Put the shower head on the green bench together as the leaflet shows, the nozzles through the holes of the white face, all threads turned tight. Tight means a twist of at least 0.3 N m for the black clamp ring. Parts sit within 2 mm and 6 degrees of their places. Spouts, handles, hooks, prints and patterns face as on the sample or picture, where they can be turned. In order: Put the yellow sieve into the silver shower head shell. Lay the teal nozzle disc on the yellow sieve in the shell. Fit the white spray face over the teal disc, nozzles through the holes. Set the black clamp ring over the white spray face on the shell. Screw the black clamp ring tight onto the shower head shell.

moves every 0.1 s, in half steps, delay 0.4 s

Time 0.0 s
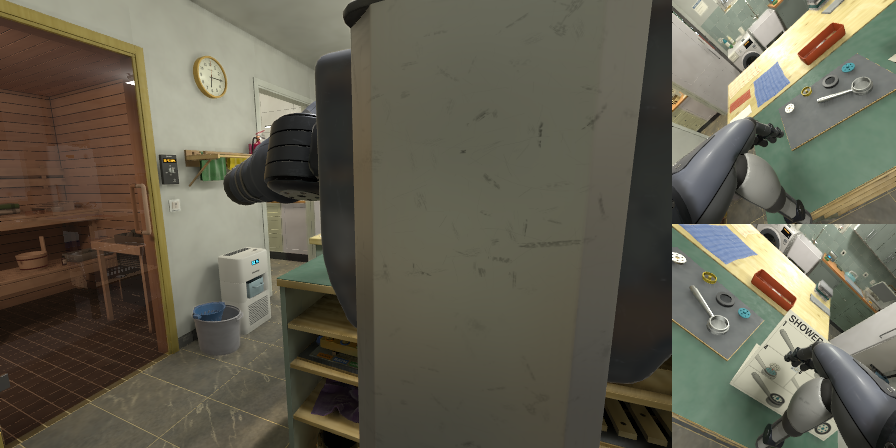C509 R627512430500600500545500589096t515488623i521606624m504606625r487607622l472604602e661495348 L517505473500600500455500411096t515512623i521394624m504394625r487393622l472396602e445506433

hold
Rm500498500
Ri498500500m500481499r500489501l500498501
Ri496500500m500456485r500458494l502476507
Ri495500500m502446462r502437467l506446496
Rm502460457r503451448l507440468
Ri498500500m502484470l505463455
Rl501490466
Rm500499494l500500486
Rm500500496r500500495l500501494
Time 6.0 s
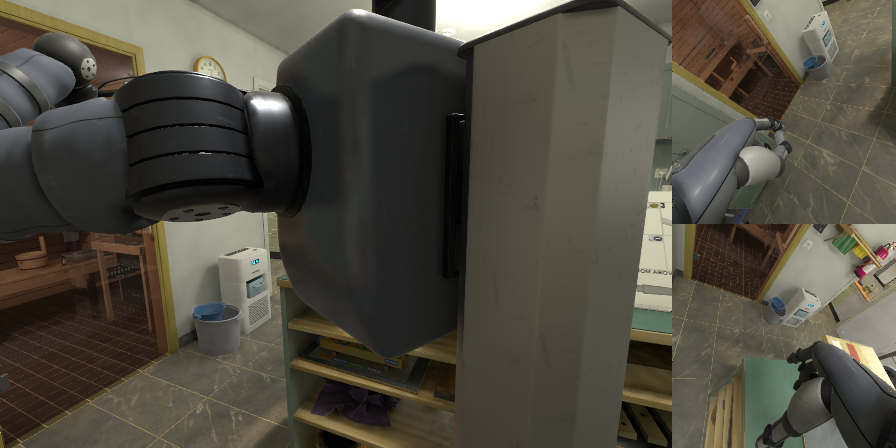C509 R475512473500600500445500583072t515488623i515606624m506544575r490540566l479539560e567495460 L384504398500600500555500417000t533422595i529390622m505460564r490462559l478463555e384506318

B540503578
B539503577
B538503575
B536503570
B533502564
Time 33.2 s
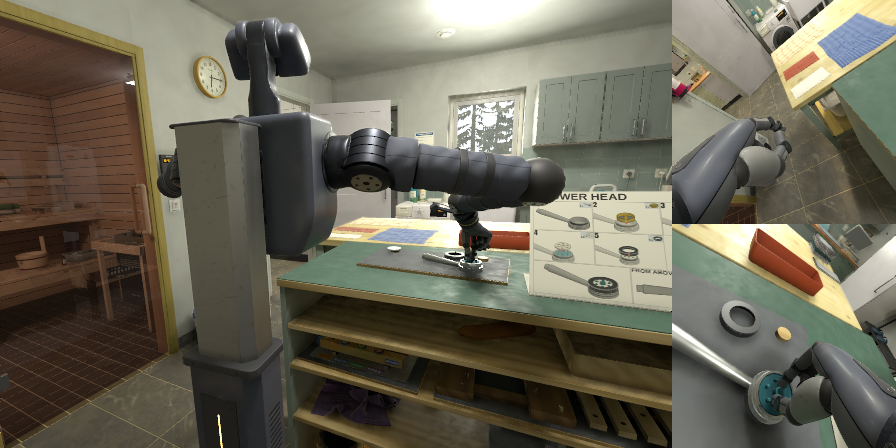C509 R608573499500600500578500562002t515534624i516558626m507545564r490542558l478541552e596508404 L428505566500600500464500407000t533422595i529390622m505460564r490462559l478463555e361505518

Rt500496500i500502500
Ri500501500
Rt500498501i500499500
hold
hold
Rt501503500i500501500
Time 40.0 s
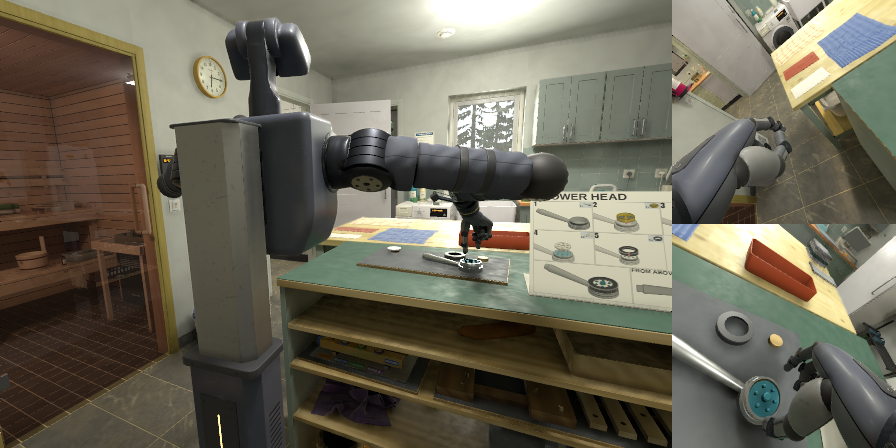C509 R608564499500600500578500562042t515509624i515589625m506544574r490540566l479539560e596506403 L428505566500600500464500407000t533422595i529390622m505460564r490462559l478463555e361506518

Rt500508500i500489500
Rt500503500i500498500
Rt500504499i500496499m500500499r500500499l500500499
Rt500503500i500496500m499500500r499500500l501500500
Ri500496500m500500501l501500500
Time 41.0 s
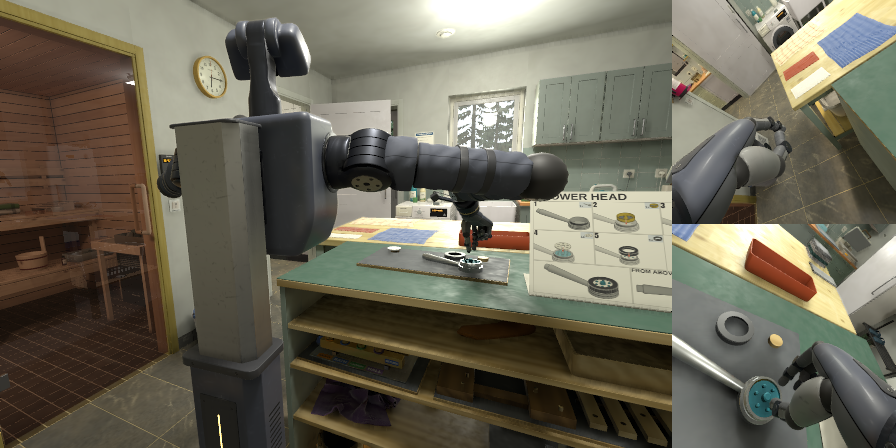C509 R608564499500600500578500562008t515530624i516563625m506544575r490540566l479539560e596506403 L428505566500600500464500407000t533422595i529390622m505460564r490462559l478463555e361506518

Rr499500497l500500497
Rm500500497
Rt500495501i499505501m500500502r500500502l500500502
Rr500500502l500500502
R500504500r500500502
R498520499500498500500m500500502r500500501l500500501
R498536499500496500500m500500501
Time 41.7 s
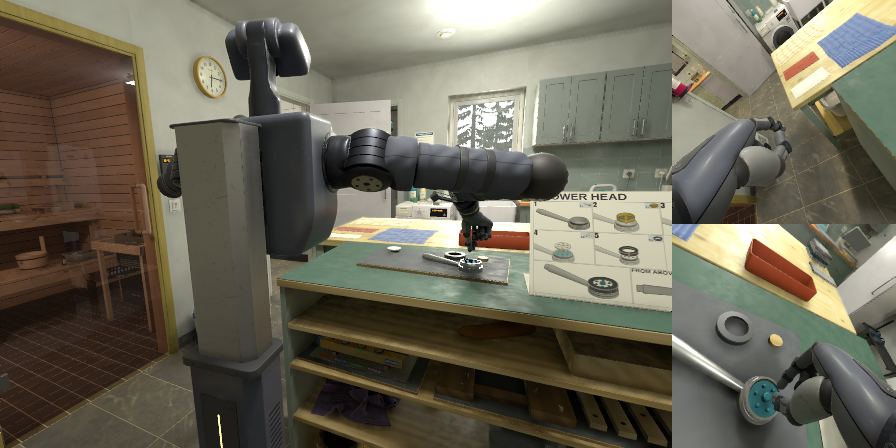C509 R608564499500600500578500562000t515537623i516557624m506544571r490540563l479539557e596506403 L428505566500600500464500407000t533422595i529390622m505460564r490462559l478463555e361506518

R501540498
R501534498
R500518500
R500504500
Rt500501500
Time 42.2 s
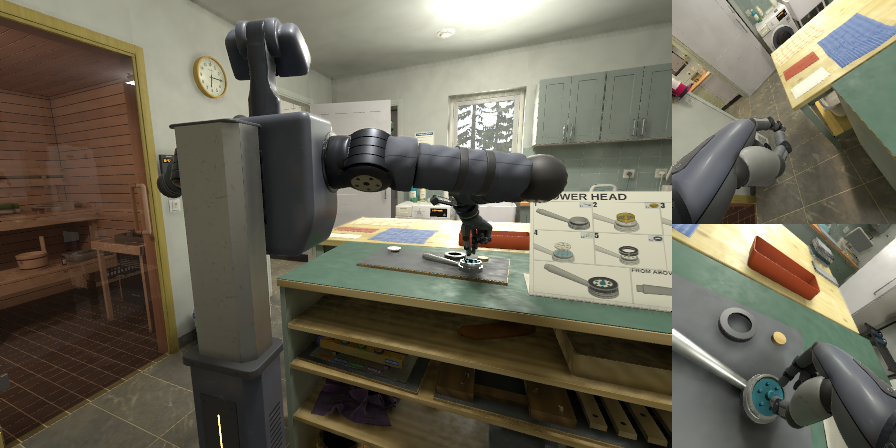C509 R608568499500600500577500564006t515532624i516562625m506544574r490540566l478539560e596507403 L428505566500600500464500407000t533422595i529390622m505460564r490462559l478463555e361506518

Rt500505499i500497499m500500498r500500498l500500498
Ri500496499m500500497r500500497l501500497
Rm500500497r500500497
Rm500500497r500500497l501501497
Rt500503499m500500497r500500497
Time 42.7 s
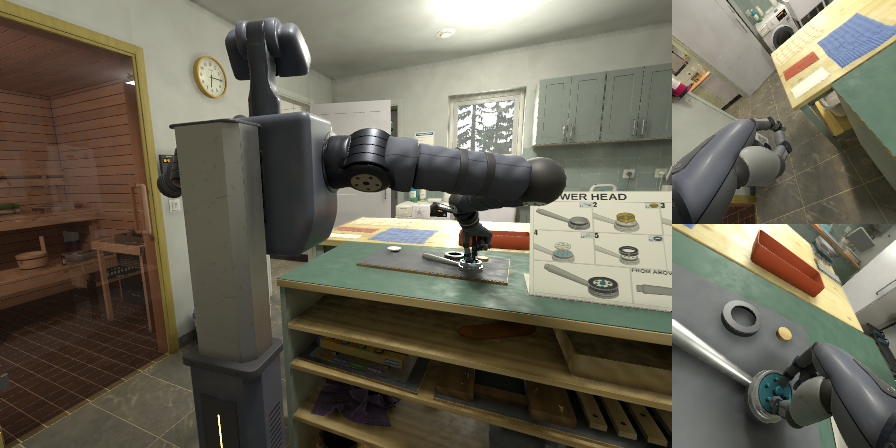C509 R608573499500600500577500564006t515532624i516562625m506544574r490540566l478539560e596508404 L428505566500600500464500407000t533422595i529390622m505460564r490462559l478463555e361506518

Rm500500497l500501498
Rt500503499i500497499m500500497r500501498l500501498
R500500500500502500500
R500500500500508500500m500500498
R500500500501514498500t500503499r500501499
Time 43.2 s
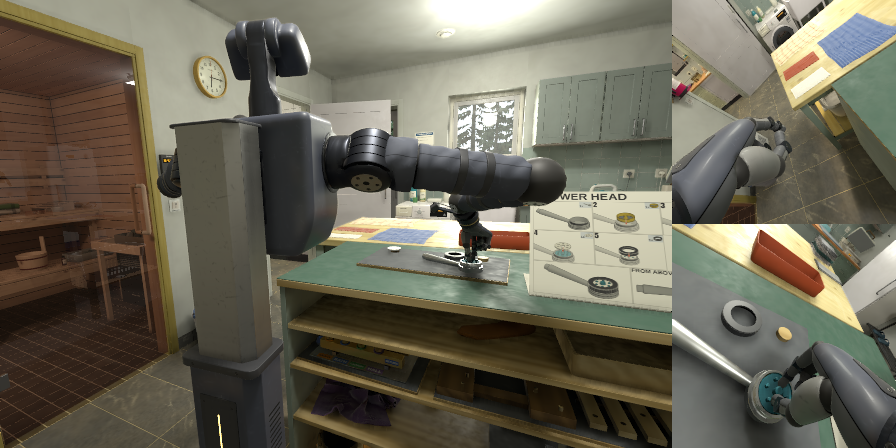C509 R608573499500600500577500564002t515535623i516560624m507544569r490540561l479540555e596508404 L428505566500600500464500407000t533422595i529390622m505460564r490462559l478463555e361506518

R500500500501516498500t500504499
R500500500500512500500m500500499l500500499
R500500500500506500500r499501499
Ri500496499
hold
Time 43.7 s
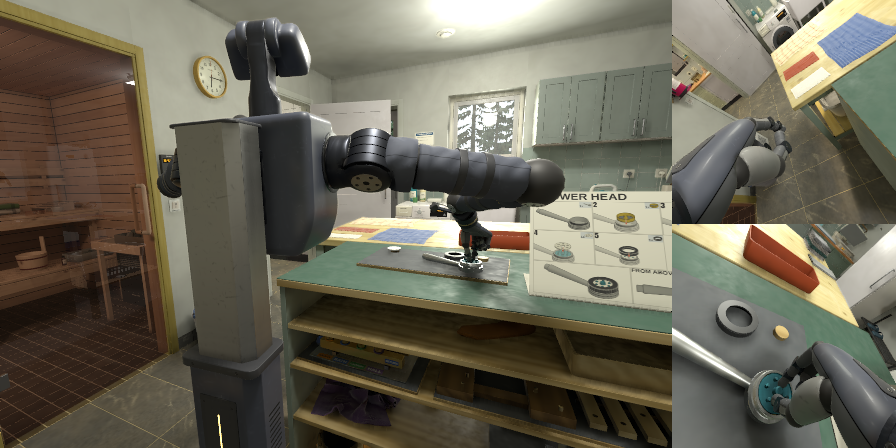C509 R608573499500600500581500558002t515535623i516560624m507544566r490541559l479541554e596509405 L428505566500600500464500407000t533422595i529390622m505460564r490462559l478463555e361506518

Rm500500499r500500499
Rt500496501i500502500m500500501r501500500l501500500
Rm500500501r500500501
Rt500495501
Ri500502500m500500499r499500500
hold
Rt500499500
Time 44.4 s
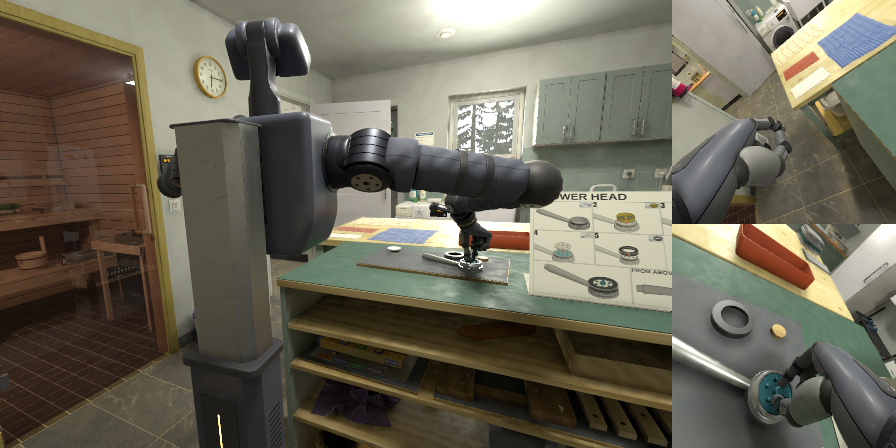C509 R608573499500600500584500555003t515534624i516560624m507544565r490542558l479541553e596509406 L428505566500600500464500407000t533422595i529390622m505460564r490462559l478463555e361506518

Rt500501500
Rt500502500
Rt500503500
hold
Rt500501501i500499500
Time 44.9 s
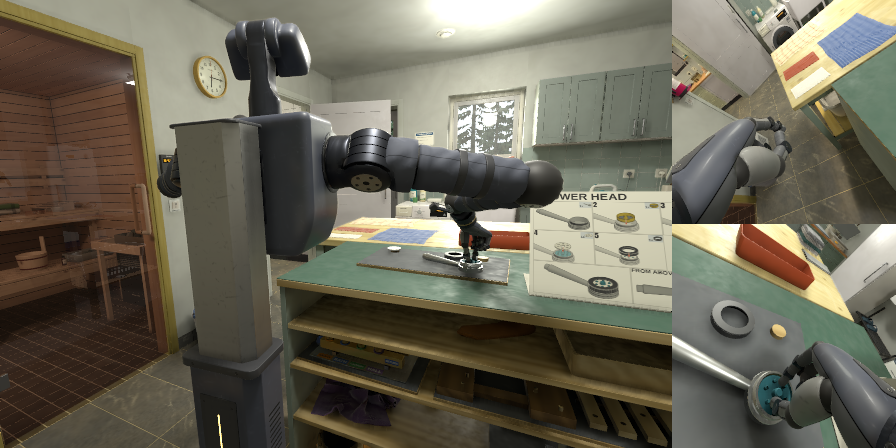C509 R608573499500600500584500555007t515531624i516563624m507544565r489542559l479541553e596509406 L428505566500600500464500407000t533422595i529390622m505460564r490462559l478463555e361506518

Rt500498501
Rt499496501
R500496500t500498500
R500480500t500499499
R500466500t500499499
R500460500i501500500
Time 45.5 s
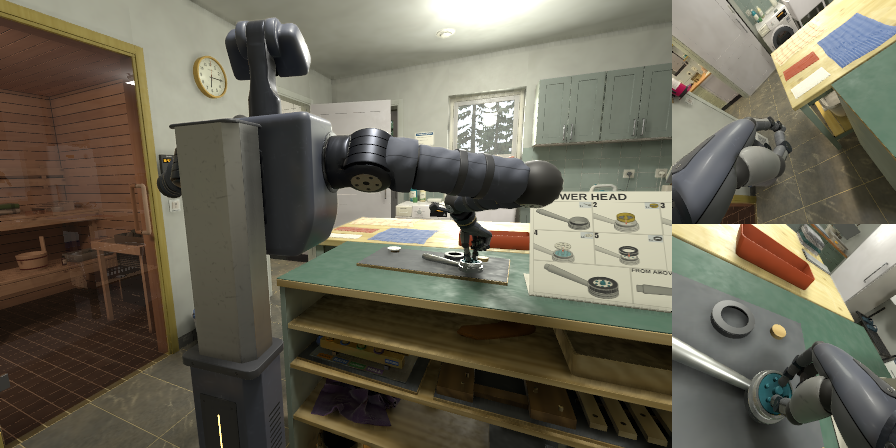C509 R608573499500600500584500555004t515534625i516562624m507544565r489542559l479541553e596509406 L428505566500600500464500407000t533422595i529390622m505460564r490462559l478463555e361506518

R498464499
R498478499t500501500
Rt500501500i501499500
hold
hold
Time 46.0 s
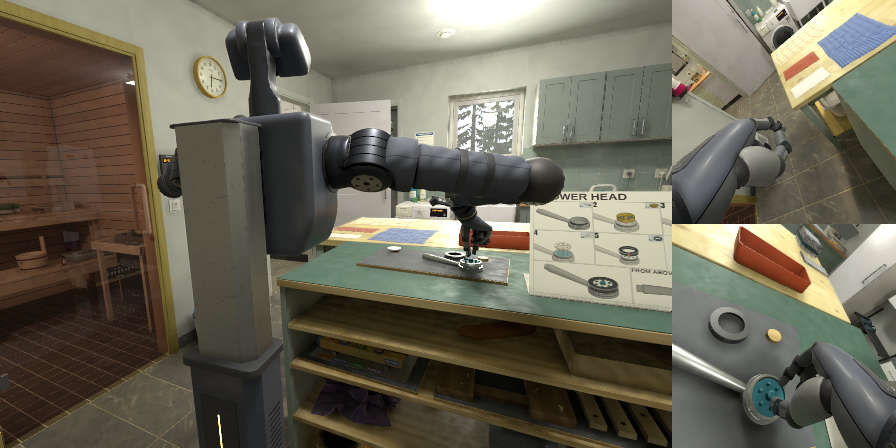C509 R608567499500600500584499555007t515531624i516562624m507544565r489542559l479541553e596508405 L428505566500600500464500407000t533422595i529390622m505460564r490462559l478463555e361506518

Rt500499501i501501501
Rt499493502i501509503m500499507
Rt499479503i502522504m498503531r500500501l500500501
Rt500469501i504530502m498525552r500500502
Rt501468498i505532497m500559549r501497504l500500503
Rt501476496i504522496m501551527r501498504l500499504
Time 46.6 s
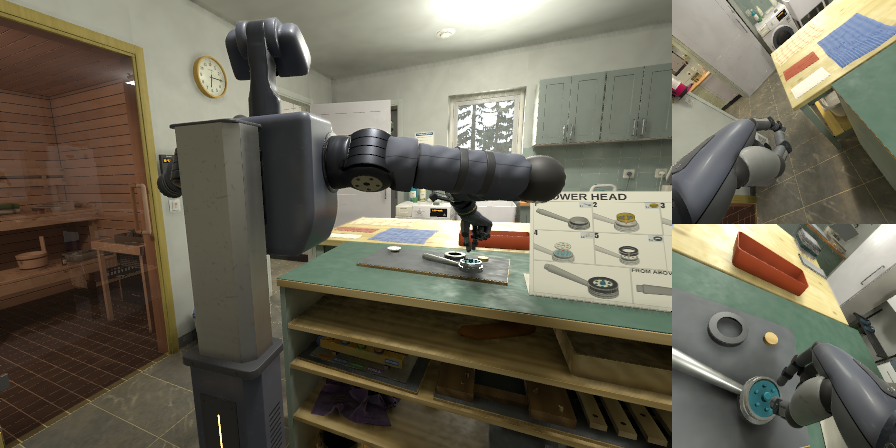C509 R608564499500600500584500555007t515531625i518562625m507544565r489542559l479541553e596507405 L428505566500600500464500407000t533422595i529390622m505460564r490462559l478463555e361506518

Rm501530506r500498504l500500503
Rm501515499r500500502l500500502
Rr500500502l500500502
R499500504t500504501i500496500m500494500r500501502l501499502
R490500515t500513501i500489500m500487500e502500518
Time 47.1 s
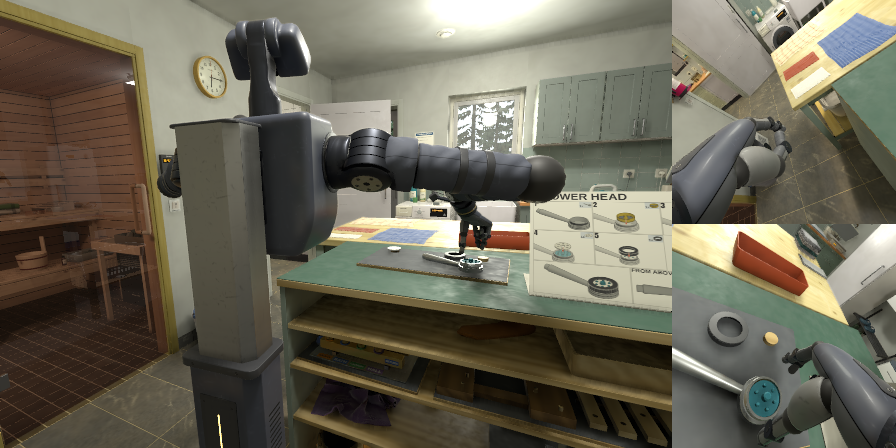C509 R608564499500600500584500555092t515491624i523603625m506595626r490540563l478540557e596507405 L428505566500600500464500407000t533422595i529390622m505460564r490462559l478463555e361506518

R477500532t500515501m500488500
R462498554500498500500t500512500i500494499
R449500572500496500500t500504500i500498499m500495500
R440500584500496500500t500504500i500495500m500495500
R438500588500496500500
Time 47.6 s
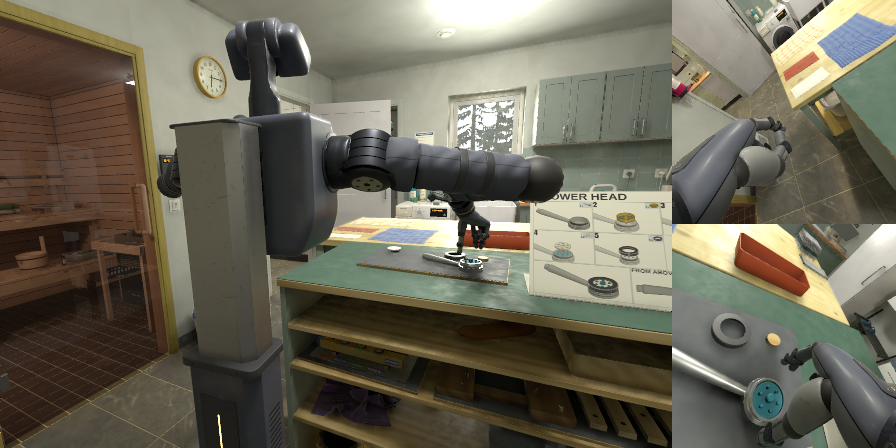C509 R606564501500600500584500555082t515497625i524594627m506594625r490540566l479539559e596507406 L428505566500600500464500407000t533422595i529390622m505460564r490462559l478463555e361506518

R436500587500494500500i500499500m500499500
R436500587500494500500t500507500i500497500m500497500r500500498l500500499
R436500587500496500500t500502500i500499500m500499500r500500499l500499500
R436502587500496500500t500506500i500496500m500496500r500500498l500500499
R436500587502494501500t500497500i500499500m500501500r500500501l500500501
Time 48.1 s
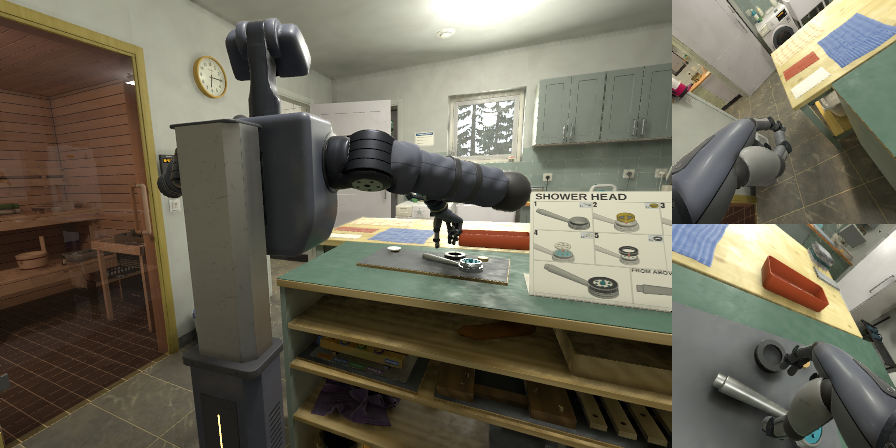C509 R591564522500600500582500558065t515507624i524588625m506587625r490540566l479539559e594514426 L428505566500600500464500407000t533422595i529390622m505460564r490462559l478463555e361506518

R437500585
R437500585501496498500i500501500
R440502582501496498500
R449508570502496501500
R459516557
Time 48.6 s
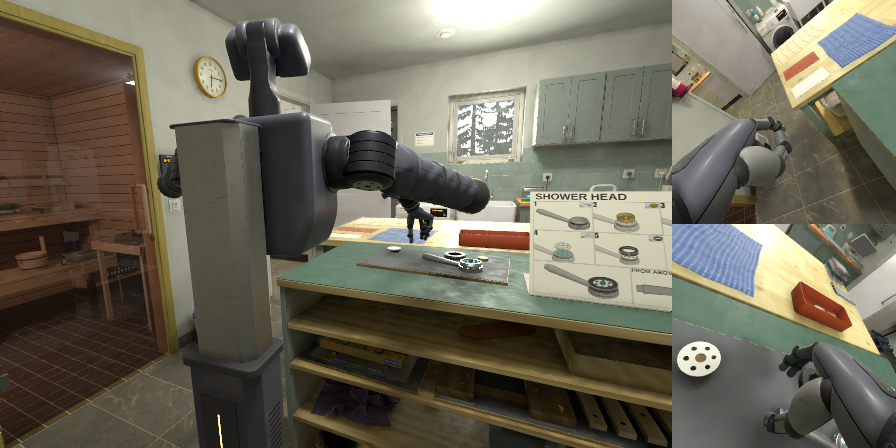C509 R574564546499600500579501561059t515510625i523585625m506585625r490540565l479539559e584518451 L428505566500600500464500407000t533422595i529390622m505460564r490462559l478463555e361506518

R472522539
R482522523
R492514510
R497504503
hold
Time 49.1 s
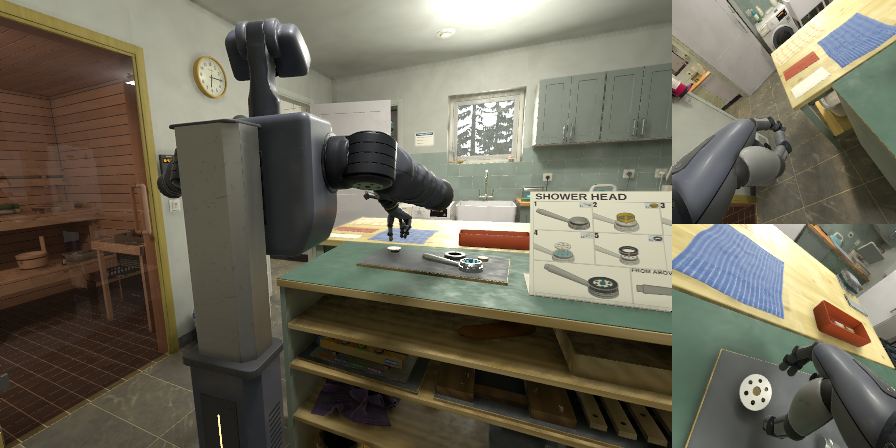C509 R559567565499600500577501564063t515508625i524586625m506586625r490540566l479539560e569518471 L428505566500600500464500407000t533422595i529390622m505460564r490462559l478463555e361506518

hold
R502518501
R500534500
R500540500
R500534500
R500520500
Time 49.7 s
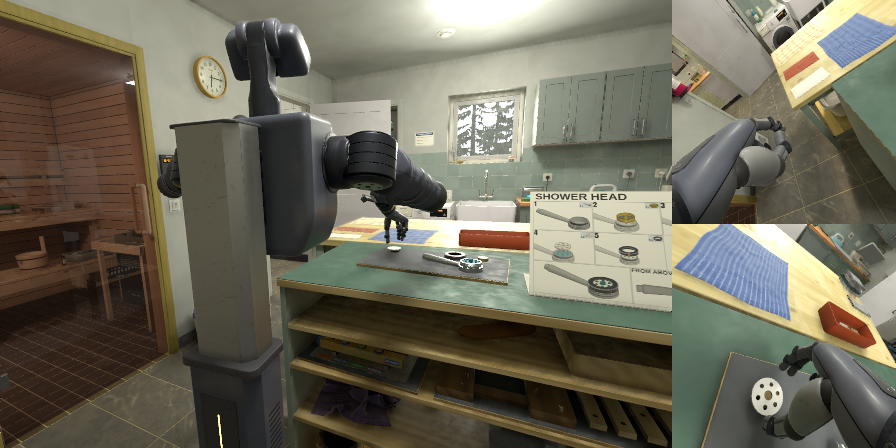C509 R558570567500600500577500564063t515508625i524586625m506586625r490540566l479539560e565519473 L428505566500600500464500407000t533422595i529390622m505460564r490462559l478463555e361506518

R498506499
hold
hold
Rt500504500i500496500m500496500
Rt500512500i500488500m500488500
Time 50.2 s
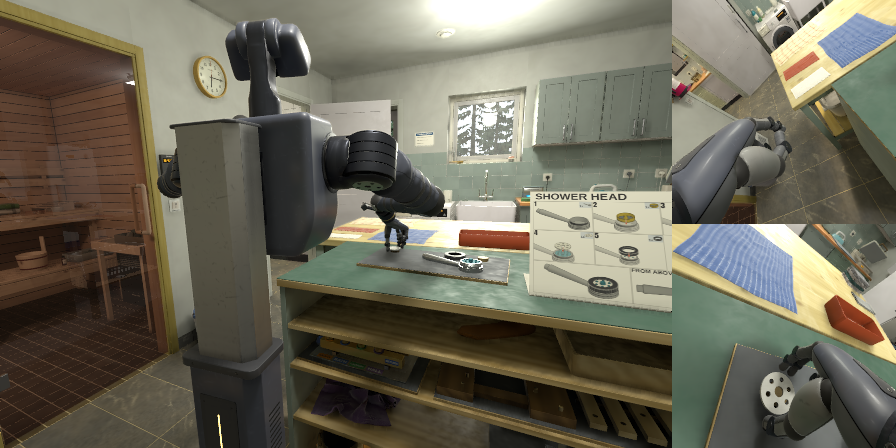C509 R558578567500600500577500564063t515508625i524586625m506586625r490540566l479539560e563522473 L428505566500600500464500407000t533422595i529390622m505460564r490462559l478463555e361506518

Ri500488500m500488500
Rt500501500i500499500m500499500
Rt500504499i500501499m500501499r500500498l500500499
Rt500506499r500500497l501500497
R500496500t500506500i500497500m500497500
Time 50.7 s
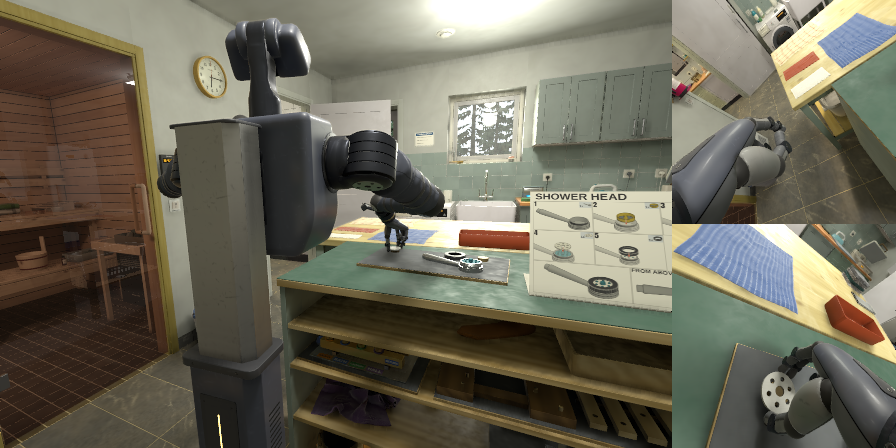C509 R558578567500600500577500564050t515514625i524579626m506579625r490540566l479539560e563523473 L428505566500600500464500407000t533422595i529390622m505460564r490462559l478463555e361506518

R500486500t500505500i499496500m500496500r500500497l501500497
R500470500i499495500r500500497
R503454497500498500500t501506499l500500498
R507446492i500497500r500501498l500501498
R514454482500498500500
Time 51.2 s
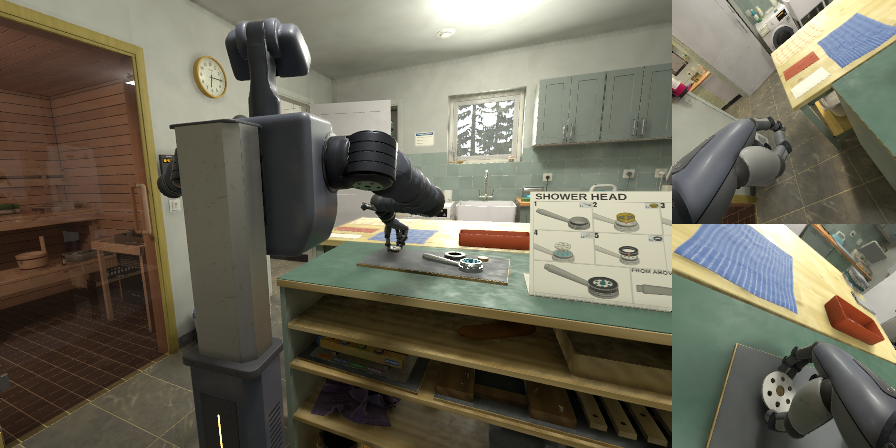C509 R558578567500600500577500564050t515514624i524579625m506580625r490540563l479539557e563522473 L428505566500600500464500407000t533422595i529390622m505460564r490462559l478463555e361506518

R521470467500496500500
R537486450498492499500e549500450
R549494433498490499500e558506432
R556498421500490500500
R560498418500488500500
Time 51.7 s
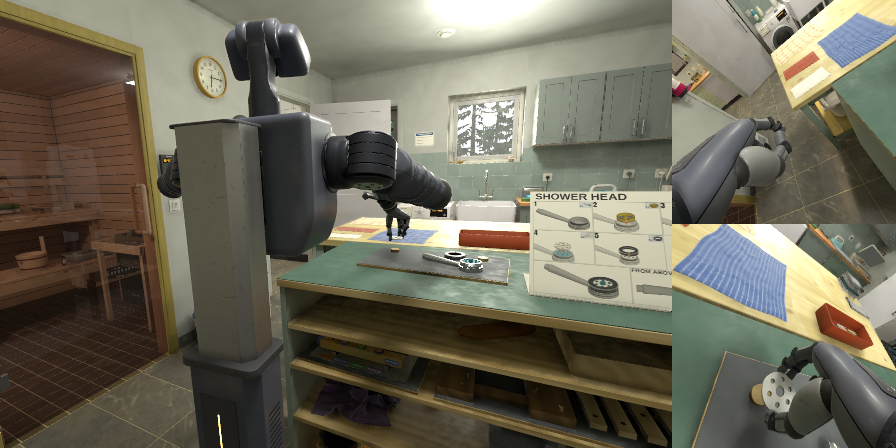C509 R560566564500600500576500565049t516514624i524579625m506579625r491541560l479540554e568518472 L428505566500600500464500407000t533422595i529390622m505460564r490462559l478463555e361506518

R560500416499488502500
R560498416499488502500
R560498416500488500500
R560498418500488500500
R560498416499488502500
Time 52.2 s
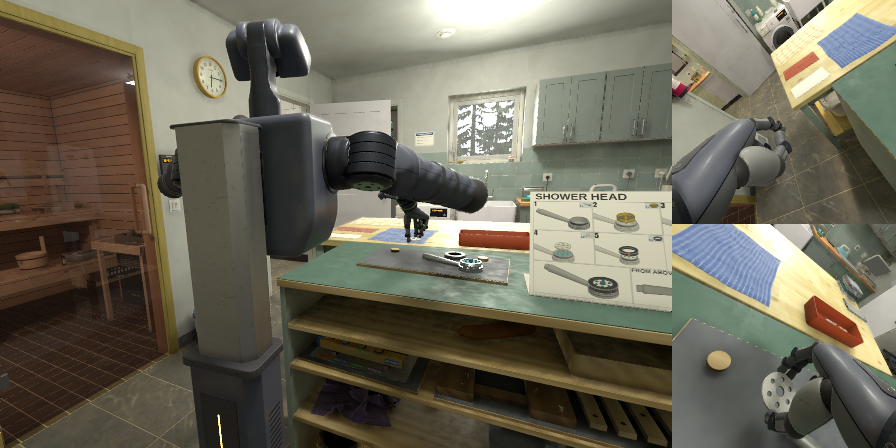C509 R574565545501600500569499572049t516514624i524579625m506579625r491541560l479540554e583517453 L428505566500600500464500407000t533422595i529390622m505460564r490462559l478463555e361506518

R560498416499488502500
R560498416500488500500
R558498417500488500500
R553498424500490500500
R547498434498490499500
